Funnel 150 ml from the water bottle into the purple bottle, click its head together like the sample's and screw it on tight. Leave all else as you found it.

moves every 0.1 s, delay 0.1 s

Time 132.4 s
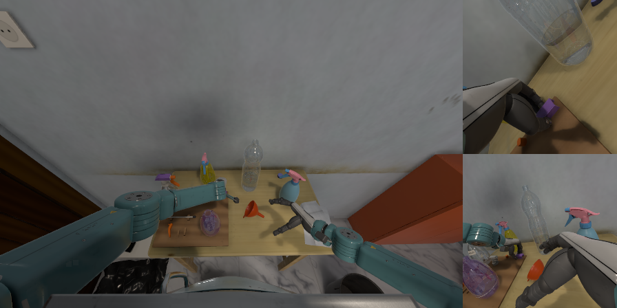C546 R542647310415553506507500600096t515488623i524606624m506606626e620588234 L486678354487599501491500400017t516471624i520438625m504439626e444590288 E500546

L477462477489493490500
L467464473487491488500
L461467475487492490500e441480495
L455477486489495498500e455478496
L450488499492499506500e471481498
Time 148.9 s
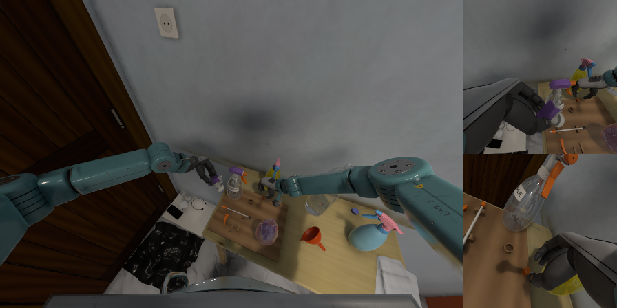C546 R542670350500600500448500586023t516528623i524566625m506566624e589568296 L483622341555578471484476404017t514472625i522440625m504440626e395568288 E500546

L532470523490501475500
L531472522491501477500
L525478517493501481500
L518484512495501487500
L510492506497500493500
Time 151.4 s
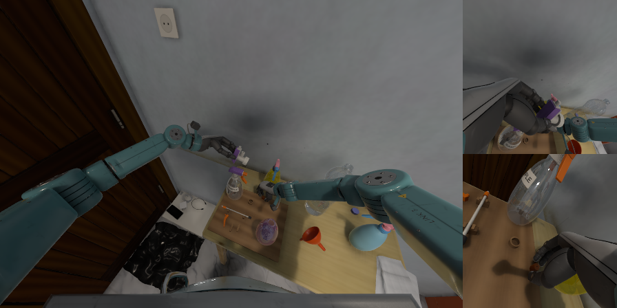C546 R541678350500600500449500586021t515530624i524565625m506565625e585576294 L503604354582538458468469410017t514472625i522440625m504440626e411574295 E500546

Rt500504500i500496500m500496500
Rt500504500i500496500m500496500
Rt499504500i500496500m500496500
Rt499504500i500496500m500496500
Rt500499500i500501500m500496500
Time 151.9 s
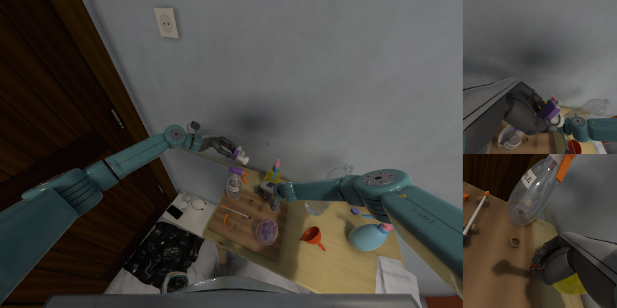C546 R541678350500600500449500586010t515535625i524560625m506560625e585576294 L503604354582538458468469410017t514472625i522440625m504440626e411574295 E500546

Rt501504498i500499499m500499499
R500501500t501510496i499496498m500498498
R500498500t501512496m500498498 L501500498
R500485499501500500500m500497499 L507499491499503499500
R503472495502501501500t501509498i499495499m500496499 L515498483498505498500
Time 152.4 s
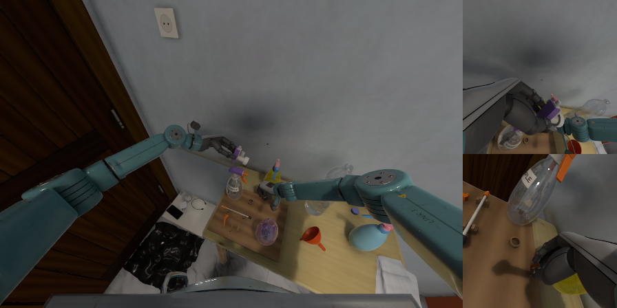C546 R541678350500600500449500586008t515537624i524560625m506559625e585575294 L503604353582538458468469410017t514472625i522440625m504440626e411574295 E500546

R509464483505504504500 L524497475497507497500e505502501
R516461472509507507500t501509497i499494498m500495498e559495463 L528497470496508496500
R517456472510508509500t501511496i499493497 L530496468496509496500
R513451478509507510500t501513495m500494497 L529496469496509496500
R506448489506504510500 L523497475496507497500
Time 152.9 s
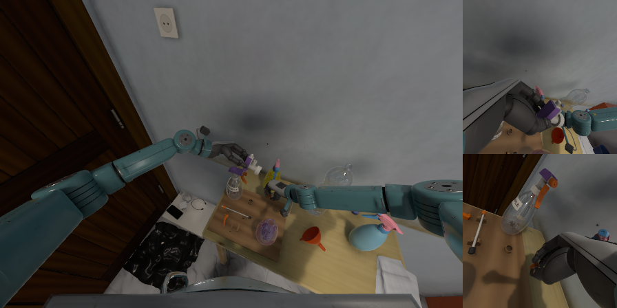C546 R546659341493599511456487589007t515537624i524559625m506558625e608570282 L514602340578531445456466417017t514472625i522440625m504440626e414576295 E500546

R500446499503502509500t501512496 L517498481497505497500
R497445505501500509500i498493498 L509499490
R496445506500500510500e513469497
R495446506500500510500
R495446506500500509500 L500500500
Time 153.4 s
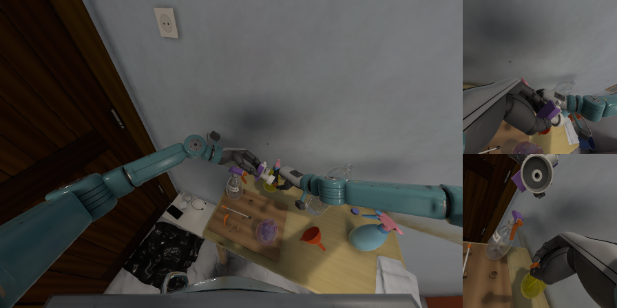C546 R546631340477596518463474589007t516538624i524560625m506558625e620558273 L522601331575526439448465422017t514472625i522440625m504440626e418579295 E500546

R496446506500500509500
R496446506501500509500
R496446507501500509500
R496446507500500509500e505471496
R495446506500499509500
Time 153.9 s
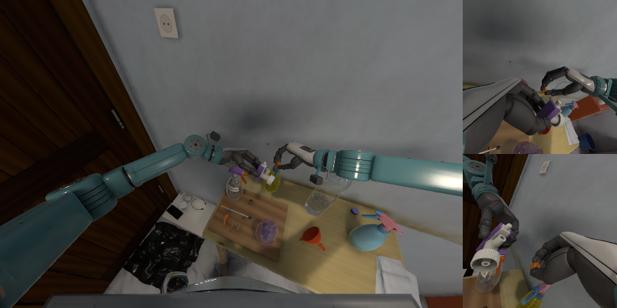C546 R544602343462590519468468589007t516537624i524560625m506558625e625544270 L522601331575526439448465422017t514472625i522440625m504440626e418579295 E500546

R494448505499499508500
R491456501496496505500
R488465497493493502500
R488478494490492498500
R487493491488491493500e485470513
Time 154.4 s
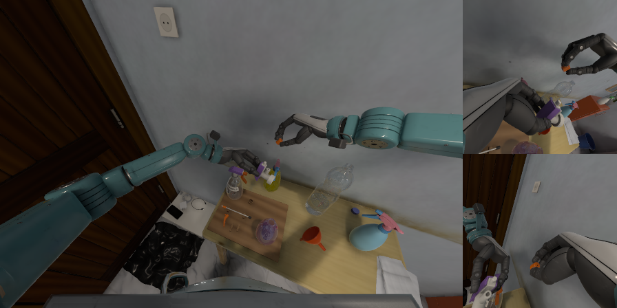C545 R539577344451586512467469589007t516537624i524560625m506558625e624526270 L522600331575526439448465422017t514472625i522440625m504440626e417578295 E500546

R486504488487489490500e487493517
R485510486486488490500
R486511486487488491500
R486513488490491494500
R489518490495495497500
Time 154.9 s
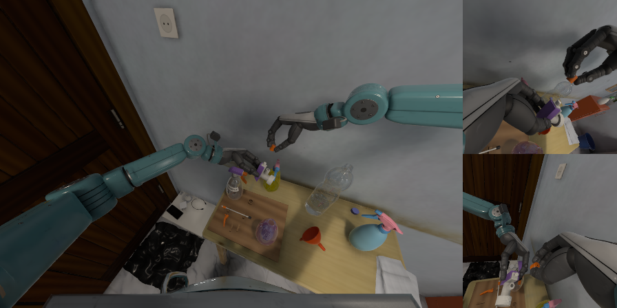C546 R532579337465592483447495585007t516537624i524560625m506558625e616520279 L522601331575526439448465422017t514472625i522440625m504440626e417579295 E500546

R493517494
hold
hold
R500500499
hold
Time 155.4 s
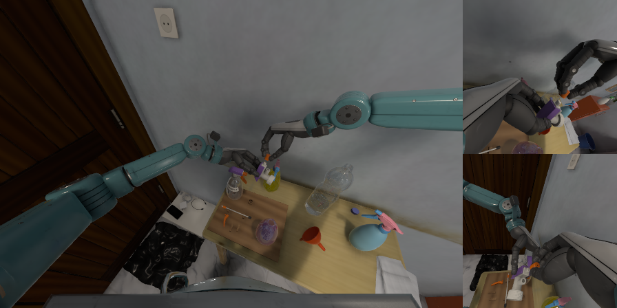C546 R529585334468592478444501583007t516537624i524560625m506558625e614521282 L522601331575526439448465422017t514472625i522440625m504440626e418579295 E500546

hold
hold
R499503497501501500500
R498505494503501500500
R498504495503501501500e502502498
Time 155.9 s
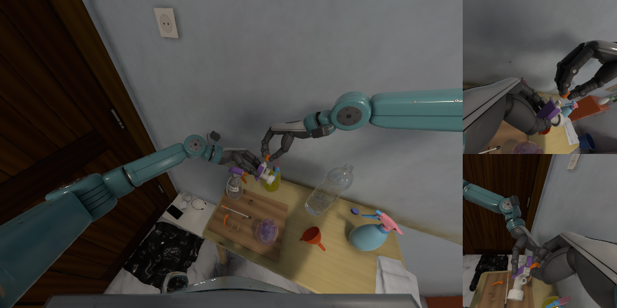C546 R529585333468592478444500583007t516537624i524560625m506558625e614521282 L522601331575526439448465422017t514472625i522440625m504440626e418579295 E500546

R498503498e503507499
R499503500e502506500
R500503500e500503501
R500501501e499500501
R499500500e499500501
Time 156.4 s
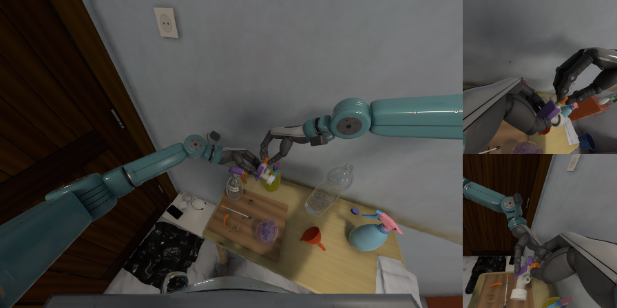C546 R528587332467593481445498583007t516537624i524560625m506558625e615522281 L522601331575526439448465422017t514472625i522440625m504440626e417579295 E500546

hold
R499500499
R500500498
hold
R501501499
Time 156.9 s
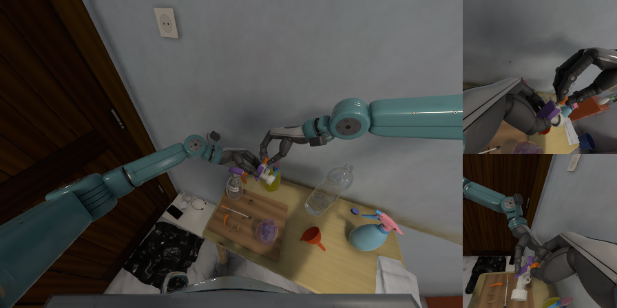C546 R528587332467593481445497583007t516537624i524560625m506558624e615522282 L522601331575526439448465422017t513472625i522440625m504440626e418579295 E500546

R501502500
R500502501
R499503501
R498503500
R498503499
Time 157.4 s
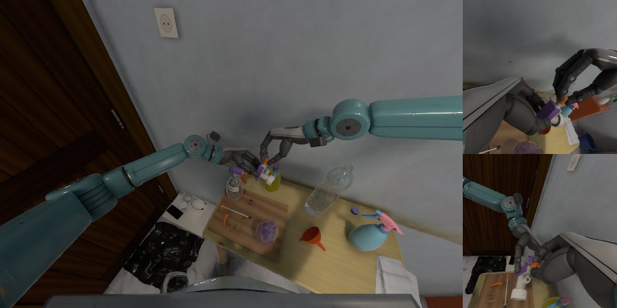C546 R528588332467593481445497583007t516537624i524560625m506558624e615523282 L522601331575526439448465422017t513472625i522440625m504440626e418579295 E500546

R499503498t500511497 Lt503478493
R500504498
hold
R500504500
hold
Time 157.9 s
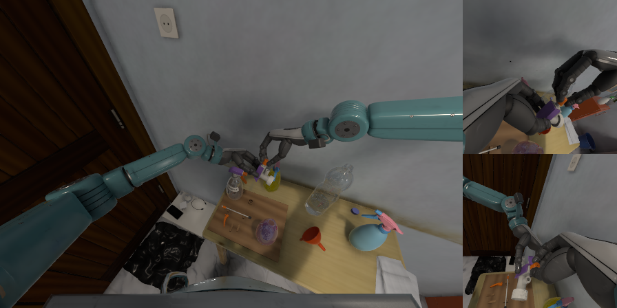C546 R528588332467593481445497583007t515537624i523559625m506558624e615523282 L522601331575526439448465422017t513472624i522440625m504439626e418579295 E500546

R500502499
R500502499
hold
hold
hold
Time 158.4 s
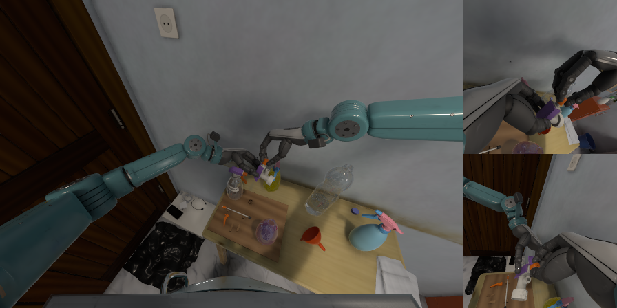C546 R528588332467592481445497583007t515537624i523559625m506558624e615523282 L522601331575526439448465422017t513472624i522440625m504439626e418579295 E500546

hold
R499504499501500496500t501515494i499492497m499494497
R498504500502499494500t501516494i499491497
R497504499
R497504499500500498500
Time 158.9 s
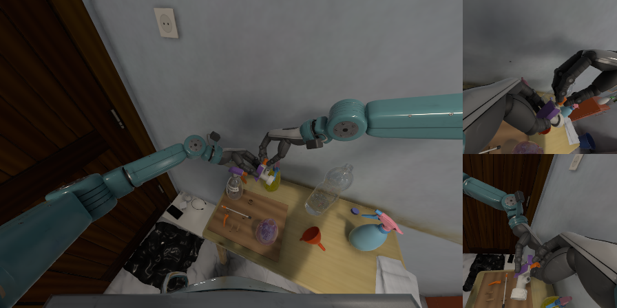C546 R528588332471594483445498583006t515538624i524559625m505557624e613521283 L522601331575526439448465422017t513472624i522440625m504439626e417579295 E500546

R499505498 Lt505478493
R500506498
hold
R500506499
R500506499 L501497500
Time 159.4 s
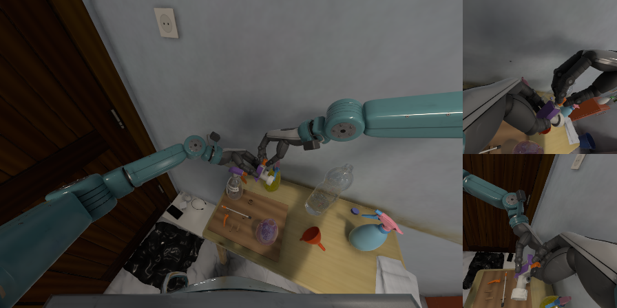C546 R527589332472594483445499583005t515538624i524559625m505557624e613521283 L522602331575526439448464422017t512472624i522440625m504439626e418579295 E500546

hold
R499505499
hold
hold
hold
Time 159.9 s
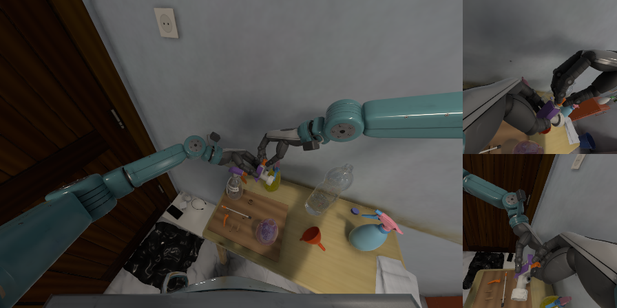C546 R527589332472594483445499583005t515538624i524559625m505557624e613521284 L522602331575526439448464422017t513472624i522440625m504439626e417579295 E500546

hold
R499505500498499498500
R498505501496498496500
hold
R498506499
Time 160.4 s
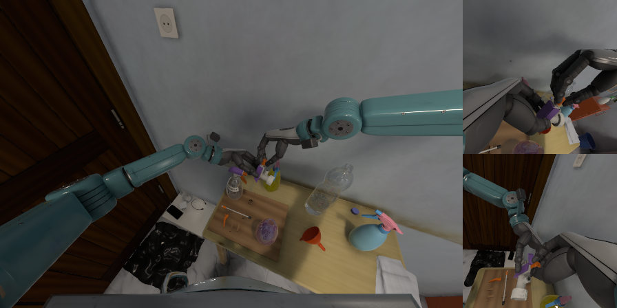C545 R527589332474595480444502583005t515538624i524559625m505557624e611521285 L522602331575526439448464422017t513472624i522440625m504439626e417579295 E500546

R499507497
R500507496 Lt506479494i499512496
R500508497
R499508499i498491497m501495499
R499508499
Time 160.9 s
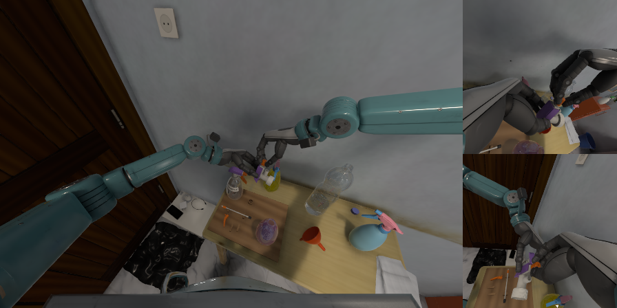C545 R526590332475595480443503582005t515538624i524558625m505557623e611521285 L522602331575526439448464422017t512472624i521440625m504439626e417579295 E500546

R499507498498502499500
R499507497495513496500e495497504
R498506497493524493500e491495507 Lt508478493
R498505498492532492500e485491510
R498505499492533493500t504515495e481489512
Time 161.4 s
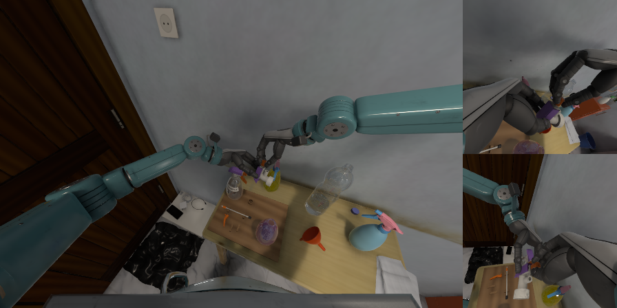C546 R526590332476595479459510590005t514538624i525558625m506558624e609519287 L522602331574526438448464422017t512472624i521440625m504439626e417579294 E500546

R499506499494522495500
R499506498497509497500t507515495m499492497
hold
hold
R499505498 L501496501500500500500
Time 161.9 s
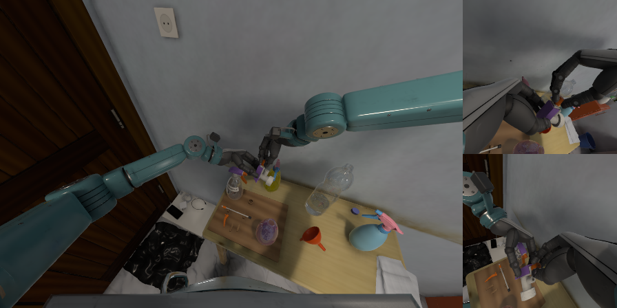C546 R526590332476595479490519598005t512538624i524556624m506558625e604515290 L522602331574526438448464422017t513472624i521440625m504439626e417579294 E500546

L501496501
Rt507516494
hold
hold
R499504498
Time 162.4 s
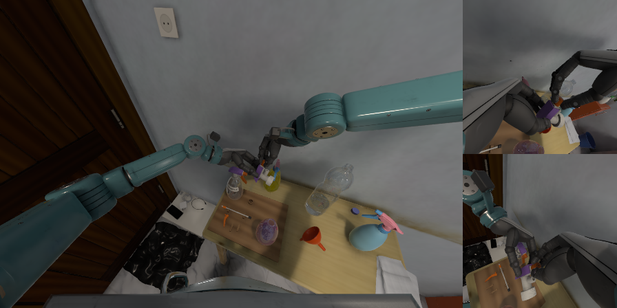C546 R526590332476595479490519598005t513537624i524557624m506558625e604515290 L522601331574526438448464422017t513472624i521440625m504439626e417579295 E500546

R500502499499500499500t507514495i498494498m500494497
R500501499499500498500t507513496
R500501499499499498500i498494498m500495498
R500501499499499498500t507512496i498494498
R500500500
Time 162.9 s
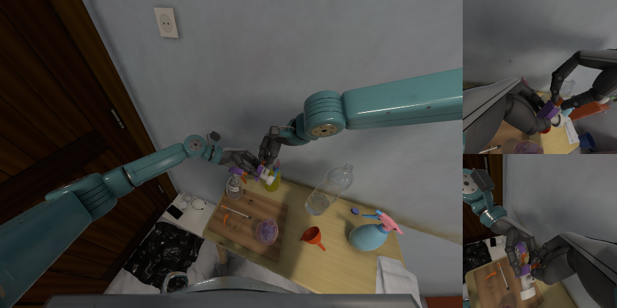C546 R526590332478595479490520598006t514537624i524557625m506558624e603515290 L522601331574526438448464422017t513472624i521440625m504439626e418579295 E500546

R500500500
R500500500
hold
hold
R499501499
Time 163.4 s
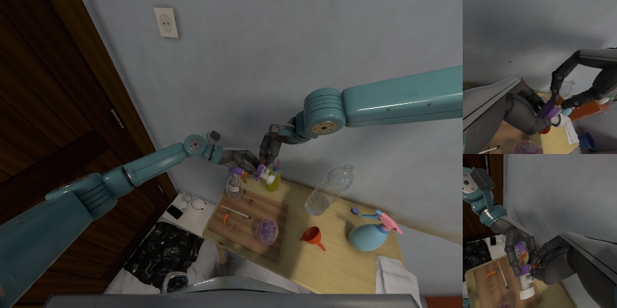C546 R527589332479595478490520597006t515537624i524557625m506558625e603514290 L522601331574526438448464422017t514472624i521440626m504439626e418578295 E500546

hold
hold
R500499499
R500498500
R500498500 Lt505479494i499513495
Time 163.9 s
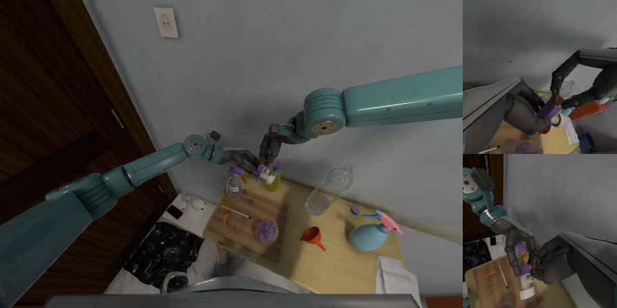C546 R527589332479595478490520597006t515537624i524557625m506558625e603514290 L522601331574526438448464422017t514472624i521440626m504439626e418578295 E500546

R500497501
hold
hold
Rt505511497
hold
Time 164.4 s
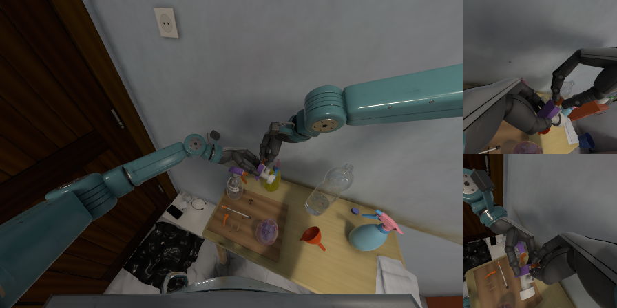C546 R527588332479595478489520597006t516537624i524558625m506558625e603514290 L522600331574526438448465422017t515472625i521440625m504440626e418578295 E500546

hold
Rt503506498i499497499m500497499 Lt503478493i499512495
Rt500500499i500499500m500499500
Rt500499500i500501500m500501500
Rt500499500i500502500m500501500
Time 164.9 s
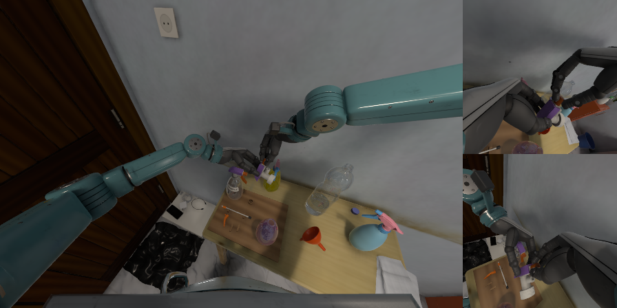C546 R527588332479595478489520597008t515536624i524558625m506559626e603514290 L522600331574526438448464422017t515472625i521440625m504440626e418578295 E500546

Rt500498500i500502500m500502499
Rt500497500i500503500m500502499
Rt500492500i500507500m500507499
Rm500508500
hold
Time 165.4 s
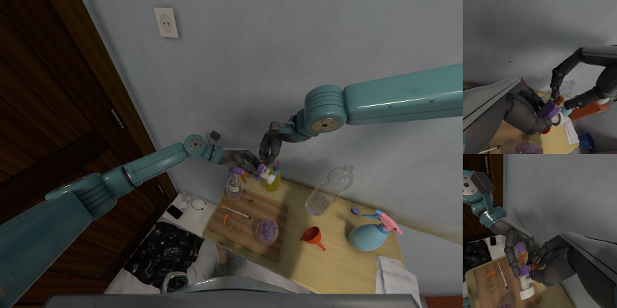C546 R527588332479595478490520597017t515532624i524563625m506564625e603514289 L522601331574526438448464422017t515472625i521440625m504440626e418578295 E500546

Rm500501500 Lt502478494
R502494501t500499500 L499500500502503500500
R505483504t500499500 L497502500506507499500
R502476500500497500500 L498497508506506499500t501478493
R496478489500491500500 L499485521502502500500
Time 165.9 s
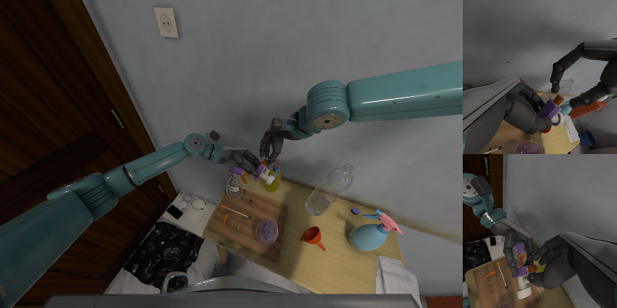C546 R528585333479595478490520597026t515527624i524567625m506568625e604513288 L521601331572528436444467423017t515472625i521440625m504440625e419579295 E500546

R487484476501483499500 L501475529498498500500
R480490466502477499500e498491497 L502474529495495501500
R475503464503473499500 L503481520495494501500
R475521471503473499500 L501490509
R477538483504477500500
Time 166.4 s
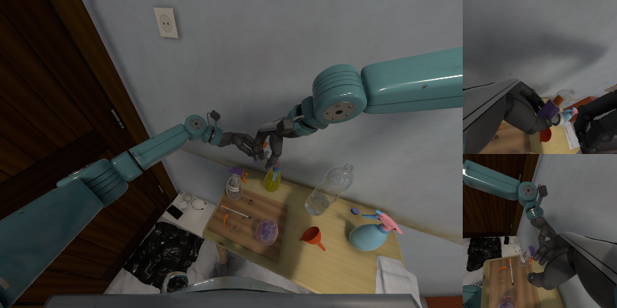C546 R521578320488596476460518590026t515527624i524567625m506568625e604509287 L522591343574526438447465423017t515472625i521440625m504440625e424572300 E500546

R481548494504482501500 L500500501
R484553500504485501500e485529521
R485553502505486501500e482532520 Lt500478493i499512496
R485553502505486501500e482535518
R486553502505486501500e482536516
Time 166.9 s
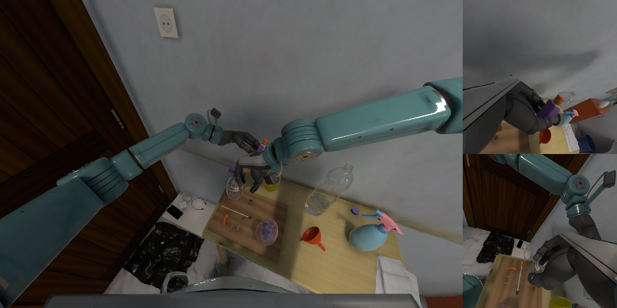C546 R511602317496598480432512572026t515527624i524567625m506568625e595522297 L522591344574526438448464422017t515472625i521440625m504440626e424572300 E500546

R486553502505486501500
R486553502505486501500
R486551502505486501500
R486553501505486500500
R485553502505486500500
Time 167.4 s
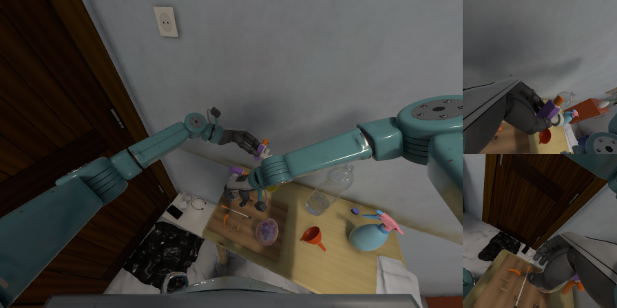C546 R504630318499599488415506553026t515527624i524567625m506568625e585541304 L522590344574526438448464422017t514472625i521440625m504440626e424572300 E500546

R486553503505486501500
R486552503505486501500
R486553502504487501500
R487548501504488501500
R489540501504489501500
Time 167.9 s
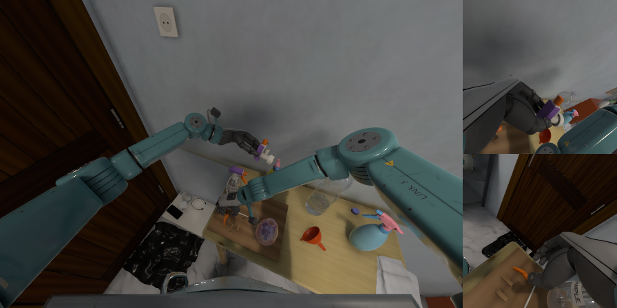C546 R496658319500600496405502530026t515527624i524567625m506568625e569558305 L522590344574526438448464422017t514472625i521440625m504440626e424572301 E500546

R493527502503493500500
R496513502502497500500
hold
hold
R501499500
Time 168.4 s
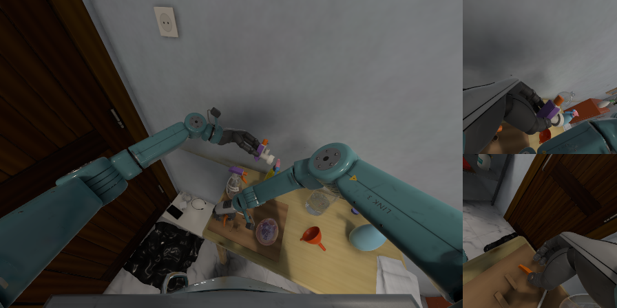C546 R492670320500600500402500519026t515527624i524567625m506568625e558565304 L522590344574526438448464422017t514472625i521440625m504440626e424572301 E500546

hold
hold
hold
R500508500
R499517500
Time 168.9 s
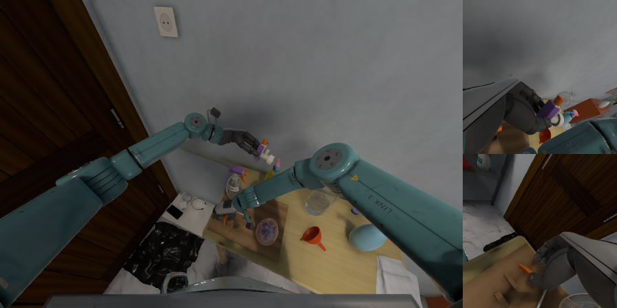C546 R493670320500600500402500519026t515527624i524567625m506568625e558565304 L522590344574526438448464422017t514472625i521440625m504440626e424572301 E500546

R499520500 Lt500479493m501508497
R499518500500499500500
R499511500
R500504500
hold
